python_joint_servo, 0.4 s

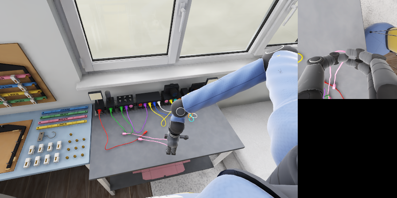R joints 75 49 -124 122 -52 -30 -3, 457 -231 61, -1 -1 -100, -93 38 0, 0, tips 0 -8 159, 15 4 160, -15 5 160. Torso joints 891. Base. Head -16 49. Camera 131 38 960, 63 -21 -75, -28 -96 3
arm.servo_j([1.317, 0.861, -2.170, 2.127, -0.909, -0.520, -0.055])
arm.gripper.move(0.000)
arm.move_thumb(0.000, -0.008, 0.159)
arm.move_index(0.015, 0.004, 0.160)
arm.move_middle(-0.015, 0.005, 0.160)
torso.move(0.891)
base.move(0.000, 0.000, 0.000)
head.move(-0.284, 0.851)

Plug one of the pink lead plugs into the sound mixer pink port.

arm.servo_j([1.299, 1.001, -2.169, 2.116, -0.859, -0.509, -0.258])
arm.move_thumb(0.000, -0.001, 0.154)
arm.move_index(0.015, -0.001, 0.157)
arm.move_middle(-0.015, -0.001, 0.157)
